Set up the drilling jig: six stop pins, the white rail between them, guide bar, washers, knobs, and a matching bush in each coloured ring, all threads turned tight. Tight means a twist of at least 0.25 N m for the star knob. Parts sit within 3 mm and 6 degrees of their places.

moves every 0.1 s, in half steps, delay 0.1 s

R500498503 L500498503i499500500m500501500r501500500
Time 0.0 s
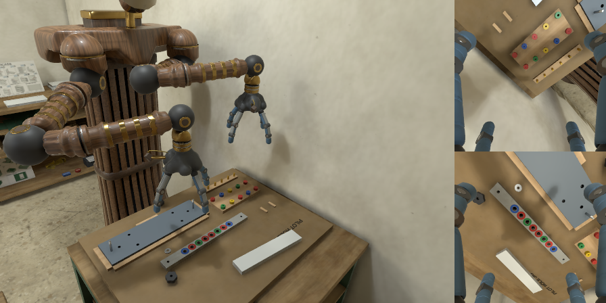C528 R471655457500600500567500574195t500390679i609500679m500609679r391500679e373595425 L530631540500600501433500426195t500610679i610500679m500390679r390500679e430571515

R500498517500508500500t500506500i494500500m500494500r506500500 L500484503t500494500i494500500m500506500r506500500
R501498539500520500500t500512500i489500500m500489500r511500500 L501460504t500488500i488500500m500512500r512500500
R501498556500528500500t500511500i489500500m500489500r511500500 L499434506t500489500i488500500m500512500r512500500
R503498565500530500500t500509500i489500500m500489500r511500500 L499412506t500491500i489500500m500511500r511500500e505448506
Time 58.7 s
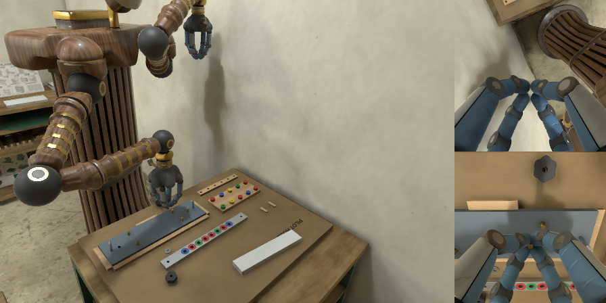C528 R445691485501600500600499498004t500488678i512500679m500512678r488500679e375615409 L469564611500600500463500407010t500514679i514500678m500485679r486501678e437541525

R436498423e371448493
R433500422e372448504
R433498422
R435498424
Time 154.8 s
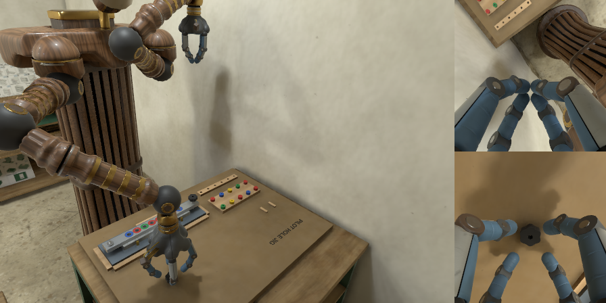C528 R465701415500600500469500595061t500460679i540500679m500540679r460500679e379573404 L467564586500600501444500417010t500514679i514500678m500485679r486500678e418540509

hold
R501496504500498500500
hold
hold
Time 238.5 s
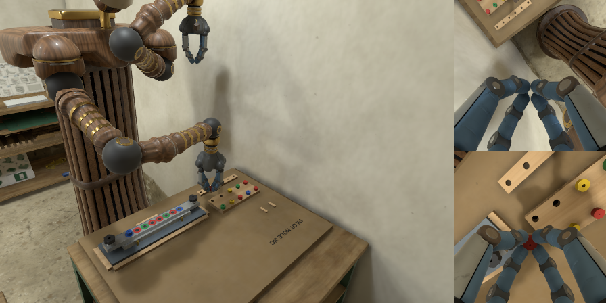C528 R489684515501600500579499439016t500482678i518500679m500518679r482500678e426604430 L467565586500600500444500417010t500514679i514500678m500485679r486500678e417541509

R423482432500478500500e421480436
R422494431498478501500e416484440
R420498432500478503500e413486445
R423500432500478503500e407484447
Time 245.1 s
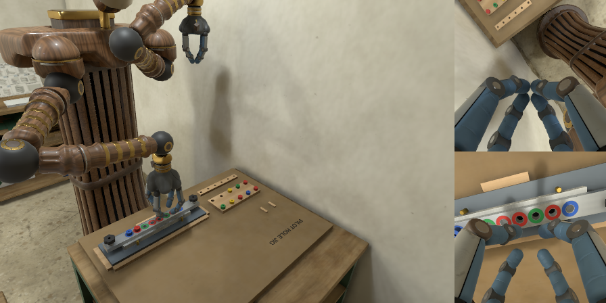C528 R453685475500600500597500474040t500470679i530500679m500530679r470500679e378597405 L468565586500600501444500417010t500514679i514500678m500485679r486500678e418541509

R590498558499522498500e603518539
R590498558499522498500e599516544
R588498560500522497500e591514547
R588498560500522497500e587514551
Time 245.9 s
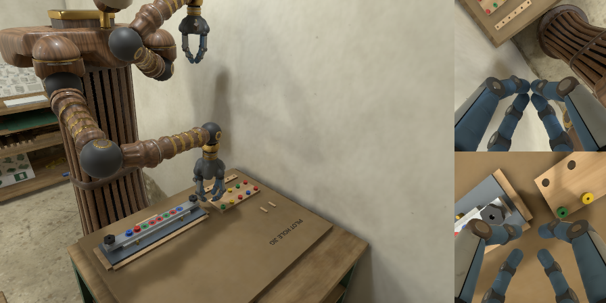C528 R496686502499600500580501440040t500470679i530500679m500530679r470500679e426604430 L467564586500600501444500417010t500514679i514500678m500485679r486500678e417541509

R557558538500520497500e541538549
R531564519500518497500
R510554507499512496500
R500530500499506496500
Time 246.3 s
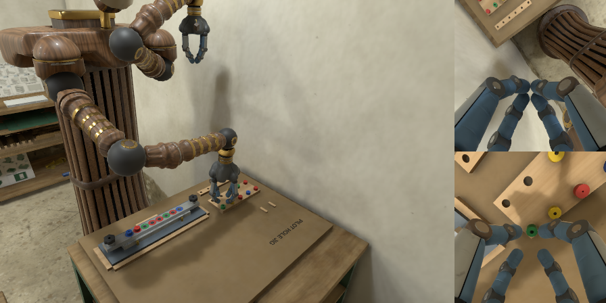C528 R506696509498600500572501430040t500470679i530500679m500530679r470500679e432611438 L467565587500600501444500417010t500514679i514500678m500485679r486500678e417541509

hold
hold
hold
R498500501
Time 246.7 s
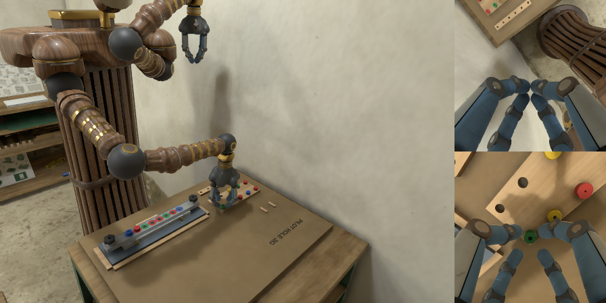C528 R506700508500600500570500428040t500470679i530500679m500530679r470500679e432613438 L467564586500600501444500417010t500514679i514500678m500485679r486500678e417541509

hold
R497500500
hold
hold
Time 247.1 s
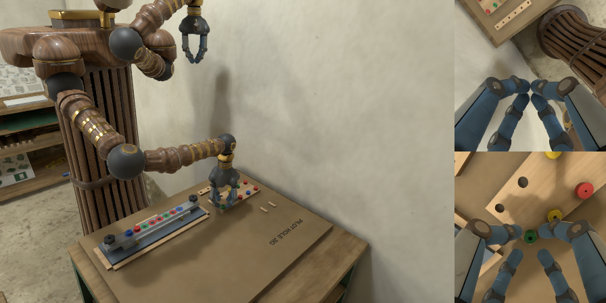C528 R506700508500600500570500428040t500470679i530500679m500530679r470500679e431613438 L467564586500600501444500417010t500514679i514500678m500485679r486500678e417541509

hold
R498508501t500505500i494500500m500495500r506500500
R498516501
R498518501t500505500i494500500m500495500r506500500
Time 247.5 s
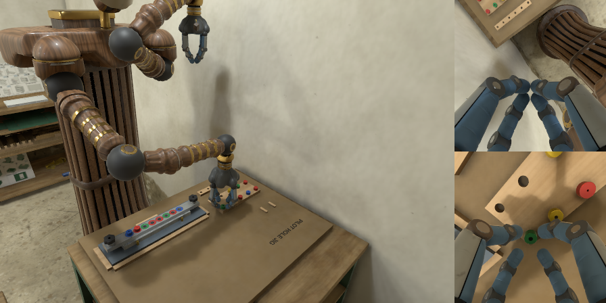C528 R506702508500600500570500428036t500472679i528500679m500528679r472500679e431614438 L467564586500600501444500417010t500514679i514500678m500485679r486500678e417541509

R498516501t500505500i494500500m500494500r506500500
R498512501t500505500i494500500m500495500r506500500
R500508503t500505500i494500500m500494500r506500500e505498504
Rt500505500i493500499m500494500r507500499e505496504
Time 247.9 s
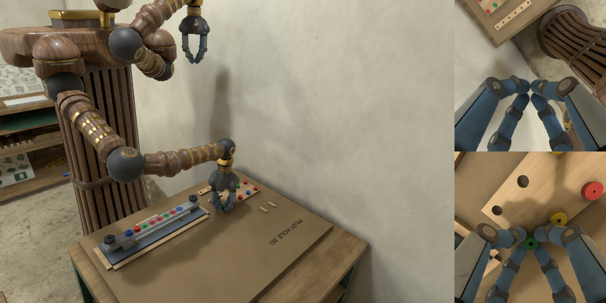C528 R506705508500600500570500428022t500479679i521500679m500521679r480500680e431615439 L467564586500600501444500417010t500514679i514500678m500485679r486500678e417541509

Rt500505500i494500500m500494500r507500500
R497504500t500501499i497500498m500497498r504500498
Rt500505497i492500495m500492495r509500495
Rt500509495i486501492m500487492r514500491
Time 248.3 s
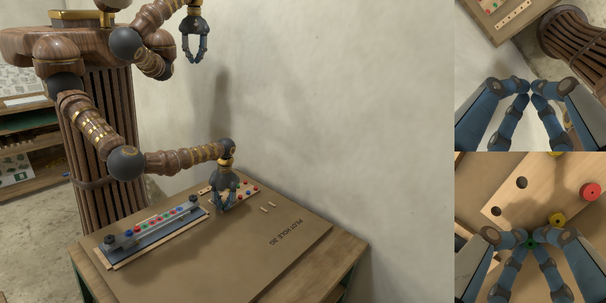C528 R506705508501600500570500428018t500481679i520499679m500519679r482500680e431615439 L467565586500600501444500417010t500514679i514500678m500485679r486500678e417541509

R497500500t500511494i483501490m500485491r517500490
R498486501i484501491
R498468501m500486492r516500491
R494450499498494501500t500509495
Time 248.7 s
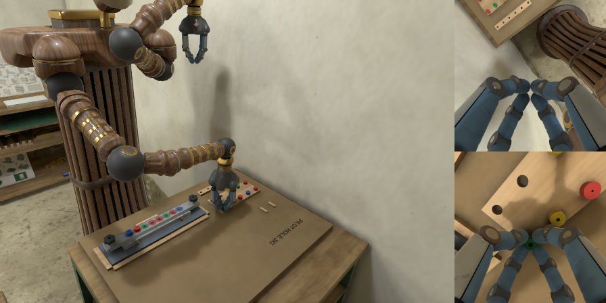C528 R506703508500600500570500428016t500482679i519500679m500518678r483500679e431615438 L467565586500600501444500417010t500514679i514500678m500485679r486500678e417541509

R484440495498488501500e498464484
R461440481500482500500e476462463
R437446464501476502500e450470445
R419462453501474502500e436476440
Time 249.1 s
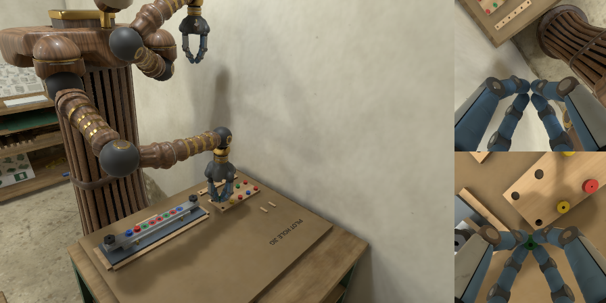C528 R500691504501600500577499436016t500482679i519500679m500518678r483500679e428608433 L467565587500600500444500417010t500514679i514500678m500485679r486500678e417541509

R412478450501474502500e428482441
R411488449500476503500e423488445
R409494450500476503500e421486449
R409496450500474503500e413484449
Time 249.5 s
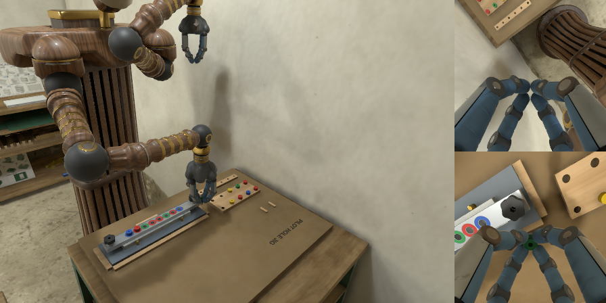C528 R478686491501600500589500455016t500482679i519500679m500518678r483500679e407602417 L467564586500600501444500417010t500514679i514500678m500485679r486500678e417541509

R411496449498474501500e410486454
R411496449498476501500e408480458
R409496450500476503500e403478462
R411494449500476503500i485499492e399476467
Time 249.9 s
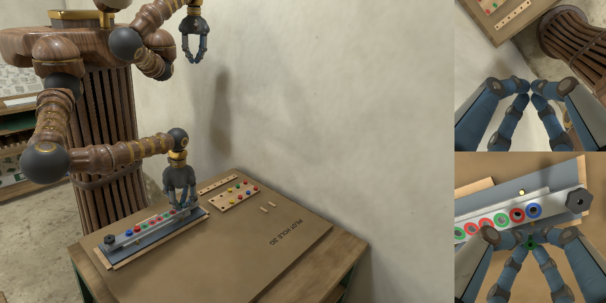C528 R461685481501600500596499471016t500482679i519500679m500518678r483500679e391599409 L467564586500600501444500417010t500514679i514500678m500485679r486500678e417541509

R411496449500476503500e396474472
R412496450500476503500e395470478
R415496455500476503500e397470484
R431496464500480503500e414476491
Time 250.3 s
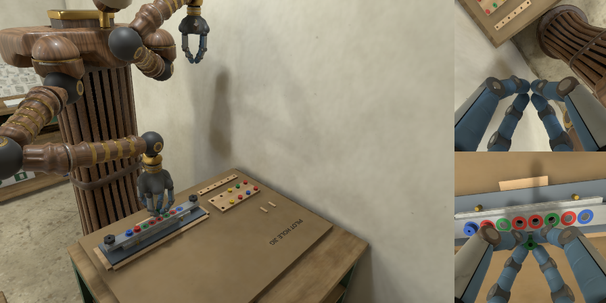C528 R438685468500600500600500492016t500482679i519499679m500518678r483500679e361592402 L467564586500600501444500417010t500514679i514500678m500485679r486500678e418540509

R451496474500486500500e436478497
R475498486e467484499
R493498498500498503500e494496499
R501498504500500503500
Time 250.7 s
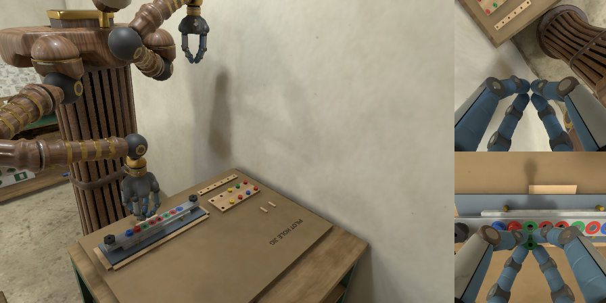C528 R432684464500600500600500499017t500482679i519499679m500518678r483500679e353589402 L467564586500600501444500417010t500514679i514500678m500485679r486500678e418541509

hold
R500500503
R498504501
R498510501
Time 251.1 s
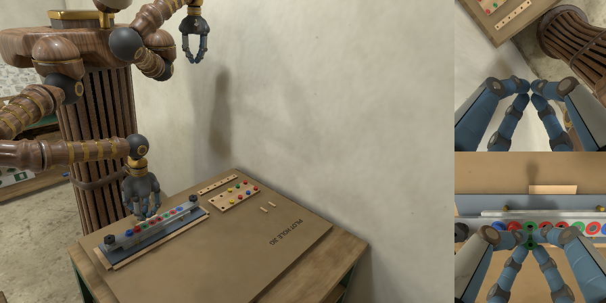C528 R432685464500600500600500499017t500482679i519499679m500518678r483500679e353589402 L467564586500600501444500417010t500514679i514500678m500485679r486500678e418541509

R500516503
R501520504
R500520503
R500520503i485501492m501487493
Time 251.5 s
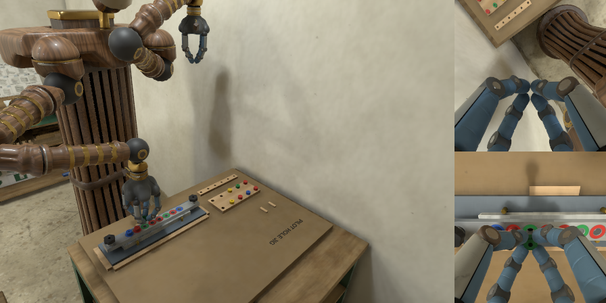C528 R432689464500600500600500498017t500482679i519499679m500518678r483500679e353592402 L467564586500600501444500417010t500514679i514500678m500485679r486500678e418541509

R500516503
R498512504
R500516503
R500522503
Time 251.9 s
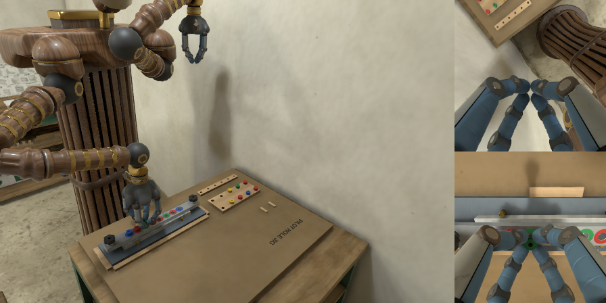C528 R432693464500600500600500498017t500482679i519499679m500518678r483500679e353594402 L467564586500600501444500417010t500514679i514500678m500485679r486500678e418541509

R500514503
hold
hold
hold
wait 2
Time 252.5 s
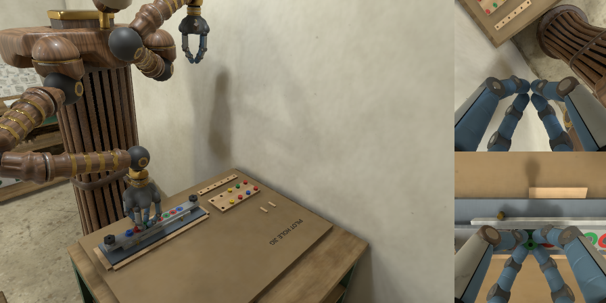C528 R432696464500600500600500498017t500482679i519499679m500518678r483500679e353597403 L467564586500600501444500417010t500514679i514500678m500485679r486500678e418541509

R501496504
hold
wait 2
Rt500505497i492500496m500493497r508500496
R500496503t500499500i499500500m500499500r501500500
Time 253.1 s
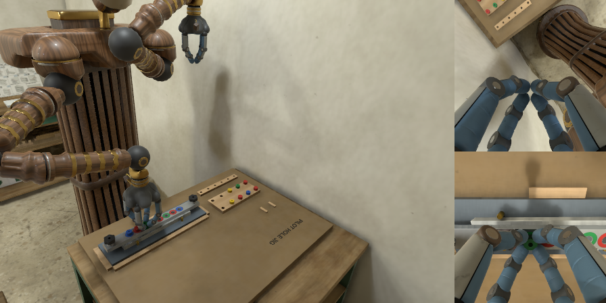C528 R432695464500600500600500498017t500482679i519499679m500518678r483500679e354597403 L467564586500600501444500417010t500514679i514500678m500485679r486500678e418541509

Ri501500500m500501500r499500500
R500494503t500499500i502500500m500501500r499500500
R500482503t500498499i502500499m500502499r498500499
R501468504t500497499i502500499m500503499r498500499e500478497
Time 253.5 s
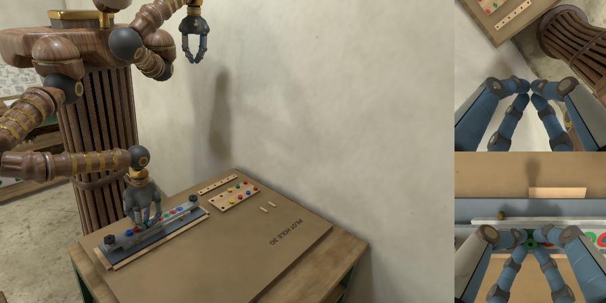C528 R432695464500600500600500498020t500480679i521499680m500520679r481500680e354596403 L467564586500600501444500417010t500514679i514500678m500485679r486500678e418541509

R509460509500504500500t500492500i507500499m500508499r490500499e510474497
R522460516500506500500t500491501i509501500m500509500r490500500
R549470536500512500500
R572484551500516500500m500504501
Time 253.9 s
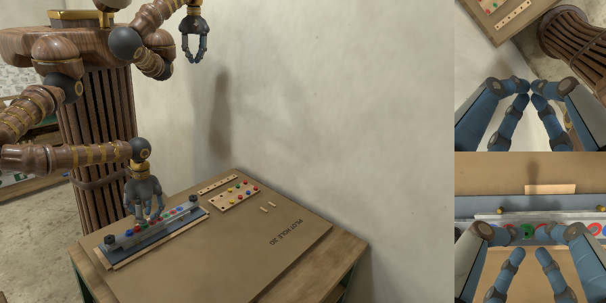C528 R436686466500600500600500495037t500471679i528500678m500527678r472500679e361593402 L467564586500600501444500417010t500514679i514500678m500485679r486500678e418540509

R582494559500518500500e612524517
R585498559500518500500e611522523
R585498562499518498500e608524530
R584498560499518498500e601522533
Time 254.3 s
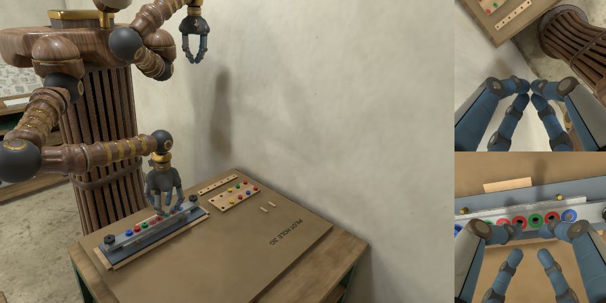C528 R455685479499600500598501481041t500470679i530500679m500530679r470500679e386598407 L468565586500600501444500417010t500514679i514500678m500485679r486500678e418541509

R584498560499518498500e597520538
R584498560500518497500e593516543
R584498560500518497500
R584500560499518498500
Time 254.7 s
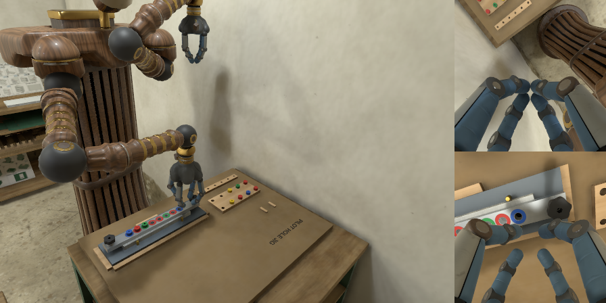C528 R471685490499600500595501468041t500470679i530500679m500530679r470500679e403600414 L467564586500600501444500417010t500514679i514500678m500485679r486500678e417541509

R585500559499518498500e581514553
R584498557500518497500e576510556
R585498559500518497500e572508559
R584500560500518497500e572508564
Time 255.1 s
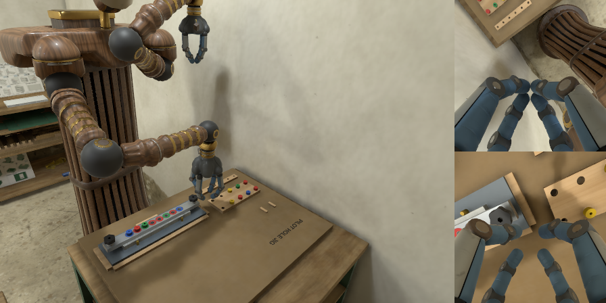C528 R493685505499600500588501453041t500470679i530500679m500530679r470500679e426604430 L467564586500600501444500417010t500514679i514500678m500485679r486500678e417541509

R584498560500518497500e568504566
R584498557499518498500e566500570
R584502557499518498500e563504576
R581510557500518497500e555508576
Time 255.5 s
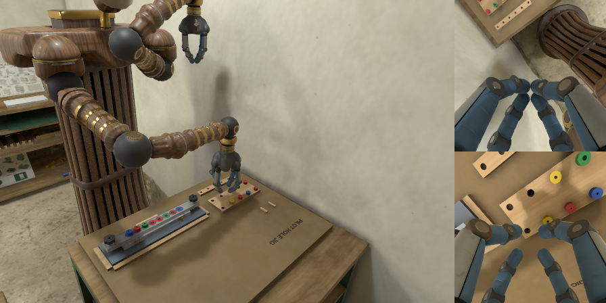C528 R510685516499600500582501443041t500470679i530500679m500530679r470500679e439604443 L467564586500600501444500417010t500514679i514500678m500485679r486500678e417541509

R569534546499518496500e542518568
R552558534499518496500e527534557
R527562517500514497500e512536536
R508552504500510497500e502526516
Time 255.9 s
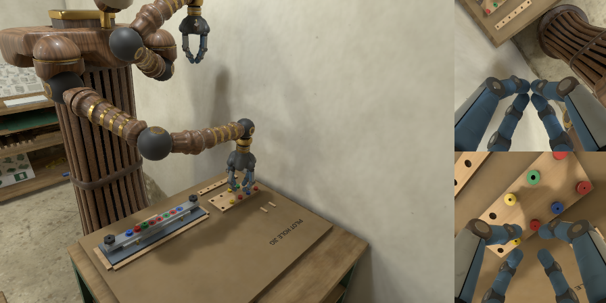C528 R525693527498600500573501431041t500470679i530500679m500530679r470500679e449608459 L467565587500600501444500417010t500514679i514500678m500485679r486500678e417541509

R499528498e497516502
R497508500
hold
hold
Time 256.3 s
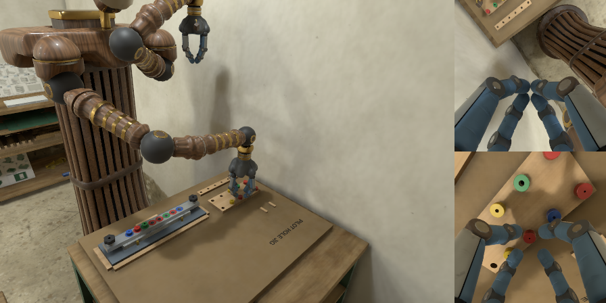C528 R527700527499600500570500428041t500470679i530500679m500530679r470500679e449612461 L467564586500600501444500417010t500514679i514500678m500485679r486500678e417541509

hold
hold
R499500498
R498500497
hold
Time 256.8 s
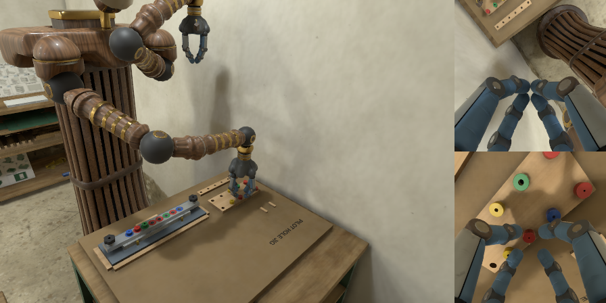C528 R527700527500600500570500428041t500470679i530500679m500530679r470500679e449612461 L467565587500600501444500417010t500514679i514500678m500485679r486500678e417541509

hold
hold
R497506502t500506500i495500500m500495500r506500500
R496516501
R497520500t500506500i495500500m500495500r506500500
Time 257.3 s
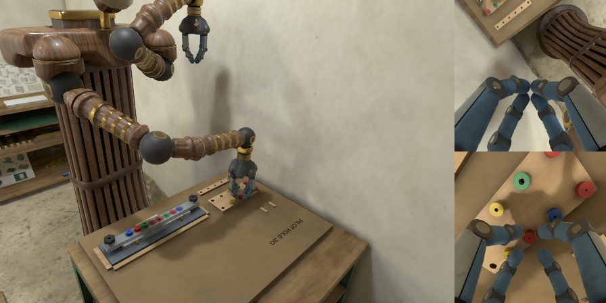C528 R526702527500600500570500428033t500474679i527500679m500527679r474500679e449613461 L467565587500600501444500417010t500514679i514500678m500485679r486500678e417541509

R498516501t500506500i495500500m500495500r506500500
R498512501t500506500i495500500m500495500r506500500
R498508501t500506500i495500500m500494500r506500500
Rt500506500i495500500m500494500r506500500
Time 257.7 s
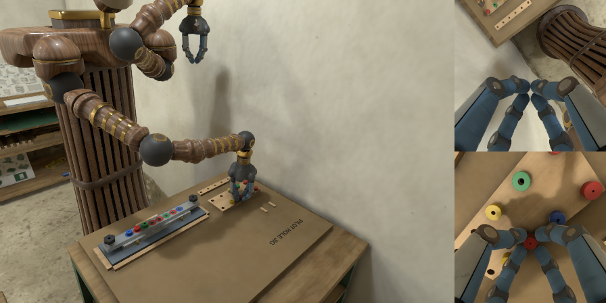C528 R526705527499600500570500428022t500480680i522500679m500521679r480500680e448615461 L467564587500600501444500417010t500514679i514500678m500485679r486500678e417541509

Rt500501499i495500500m500494500r507500499
Rt500503499i498500499m500498499r503500499
Rt500507496i493500496m500492495r508500495
Rt500511494i488500492m500488492r513501492
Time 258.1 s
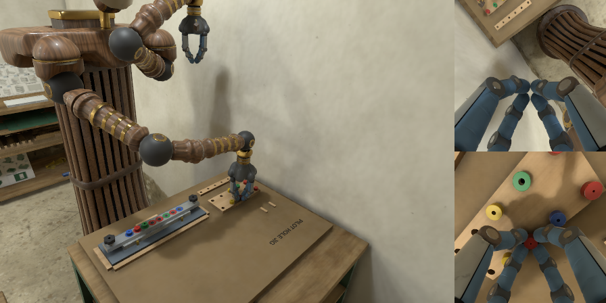C528 R526705527499600500570500428019t500481680i521500680m500519680r482500680e448615461 L467565586500600501444500417010t500514679i514500678m500485679r486500678e417541509

R498500501t500513493i484500491m500485491r516500490
R500486500t500512494i485500492r515500492
R500466500
R498446501499496498500e503470490
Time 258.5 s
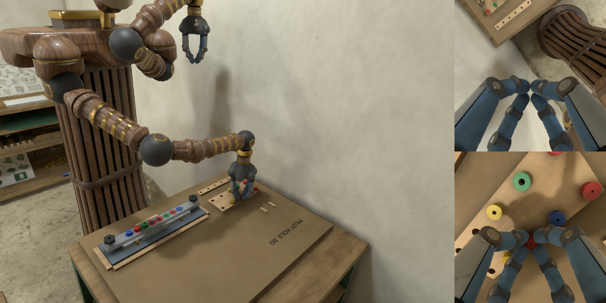C528 R526702527500600500570500428016t500483679i520500678m500518679r483500679e448614461 L467565587500600501444500417010t500514679i514500678m500485679r486500678e417541509

R493436498499490498500e500464483
R475428486500484500500t500508496i489499495m500490495r510500495e490462465
R453428473501482502500i489499494m500489494e475466446
R432444458500482500500r511500494e459474431
